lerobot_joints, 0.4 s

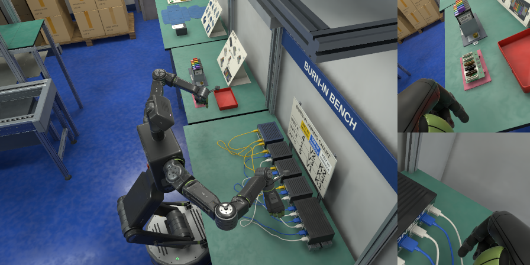R joints 112 72 -116 107 -120 100 -45, 445 -487 157, 21 -3 -98, -16 -99 0, 5, tips 16 32 124, 16 61 125, 6 44 75, -10 41 66, -21 39 60. L joints 125 64 -129 118 -111 101 -38, 426 404 172, 17 1 -99, 1 -100 0, 9, tips 15 -30 124, 15 -64 125, 6 -43 74, -10 -41 66, -21 -39 60. Torso joints 386. Base. Camera -103 -1103 1498, 21 68 -70, 93 -37 -8
{"right_j1.pos": 112.1, "right_j2.pos": 72.0, "right_j3.pos": -116.3, "right_j4.pos": 106.7, "right_j5.pos": -119.9, "right_j6.pos": 100.2, "right_j7.pos": -45.0, "right_grip.pos": 5, "right_thumb_x.pos": 15.6, "right_thumb_y.pos": 32.3, "right_thumb_z.pos": 124.5, "right_index_x.pos": 15.6, "right_index_y.pos": 61.1, "right_index_z.pos": 125.2, "right_middle_x.pos": 6.5, "right_middle_y.pos": 43.5, "right_middle_z.pos": 74.6, "right_ring_x.pos": -9.9, "right_ring_y.pos": 40.6, "right_ring_z.pos": 65.6, "right_little_x.pos": -21.4, "right_little_y.pos": 38.7, "right_little_z.pos": 59.9, "left_j1.pos": 124.9, "left_j2.pos": 64.3, "left_j3.pos": -128.7, "left_j4.pos": 118.1, "left_j5.pos": -111.0, "left_j6.pos": 100.6, "left_j7.pos": -38.1, "left_grip.pos": 9, "left_thumb_x.pos": 15.0, "left_thumb_y.pos": -29.8, "left_thumb_z.pos": 124.4, "left_index_x.pos": 15.3, "left_index_y.pos": -64.4, "left_index_z.pos": 125.3, "left_middle_x.pos": 5.8, "left_middle_y.pos": -43.1, "left_middle_z.pos": 73.7, "left_ring_x.pos": -10.3, "left_ring_y.pos": -40.7, "left_ring_z.pos": 66.4, "left_little_x.pos": -21.0, "left_little_y.pos": -39.1, "left_little_z.pos": 59.8, "t1.pos": 385.6, "forward.pos": 0.0, "left.pos": 0.0, "turn_left.pos": 0.0}

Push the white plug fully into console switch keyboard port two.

{"right_j1.pos": 114.6, "right_j2.pos": 67.1, "right_j3.pos": -116.2, "right_j4.pos": 118.0, "right_j5.pos": -114.2, "right_j6.pos": 105.4, "right_j7.pos": -39.6, "right_grip.pos": 6, "right_thumb_x.pos": 15.4, "right_thumb_y.pos": 32.1, "right_thumb_z.pos": 124.7, "right_index_x.pos": 15.5, "right_index_y.pos": 61.5, "right_index_z.pos": 126.0, "right_middle_x.pos": 6.5, "right_middle_y.pos": 43.5, "right_middle_z.pos": 74.6, "right_ring_x.pos": -10.0, "right_ring_y.pos": 40.8, "right_ring_z.pos": 65.1, "right_little_x.pos": -21.0, "right_little_y.pos": 39.2, "right_little_z.pos": 59.5, "left_j1.pos": 124.9, "left_j2.pos": 64.3, "left_j3.pos": -128.7, "left_j4.pos": 118.1, "left_j5.pos": -111.0, "left_j6.pos": 100.6, "left_j7.pos": -38.0, "left_grip.pos": 9, "left_thumb_x.pos": 14.8, "left_thumb_y.pos": -29.6, "left_thumb_z.pos": 124.5, "left_index_x.pos": 15.1, "left_index_y.pos": -64.2, "left_index_z.pos": 125.2, "left_middle_x.pos": 5.7, "left_middle_y.pos": -43.2, "left_middle_z.pos": 73.8, "left_ring_x.pos": -10.3, "left_ring_y.pos": -40.6, "left_ring_z.pos": 66.4, "left_little_x.pos": -20.7, "left_little_y.pos": -39.1, "left_little_z.pos": 60.0, "t1.pos": 385.9, "forward.pos": -0.1, "left.pos": 0.0, "turn_left.pos": 0.0}
